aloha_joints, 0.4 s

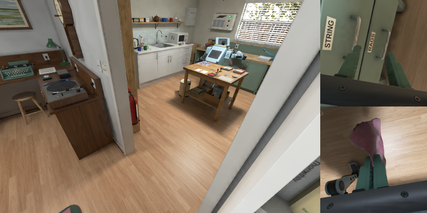R joints 122 49 -75 124 -90 100 -107, 462 -201 713, -1 0 -100, 1 -100 0, 3. L joints 39 43 -45 111 1 -34 -34, 467 181 403, 65 -35 -67, -72 -1 -69, 43. Torso joints 164. Base. Camera -3143 -1540 1604, 56 61 -57, 75 -66 3
[0.680, 0.744, -0.783, 1.929, 0.019, -0.601, -0.593, 0.39, 2.135, 0.855, -1.304, 2.159, -1.565, 1.750, -1.859, 0.03, 0.164, 0.000, 0.000, 0.000]

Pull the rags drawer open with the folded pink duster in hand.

[0.674, 0.757, -0.757, 1.986, -0.002, -0.622, -0.591, 0.39, 2.134, 0.857, -1.223, 2.207, -1.553, 1.803, -1.819, 0.00, 0.123, 0.000, 0.000, 0.000]
